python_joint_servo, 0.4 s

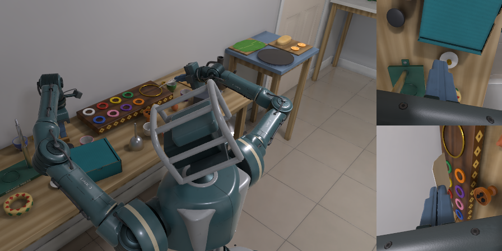R joints 135 79 -121 97 -84 38 -87, 578 -419 204, 87 22 -44, -42 -12 -90, 0. L joints 119 15 -108 50 118 -101 -69, 573 150 184, -1 0 -100, -98 20 0, 0. Torso joints 207. Base. Camera -449 540 980, 57 -57 -59, -69 -72 4
right.servo_j([2.354, 1.380, -2.110, 1.691, -1.464, 0.667, -1.523])
right.gripper.move(0.000)
left.servo_j([2.080, 0.269, -1.883, 0.868, 2.055, -1.769, -1.205])
left.gripper.move(0.000)
torso.move(0.207)
base.move(0.000, 0.000, 0.000)

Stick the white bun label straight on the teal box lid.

right.servo_j([2.352, 1.181, -2.134, 1.910, -1.992, 0.718, -0.748])
left.servo_j([2.080, 0.271, -1.883, 0.868, 2.055, -1.769, -1.205])
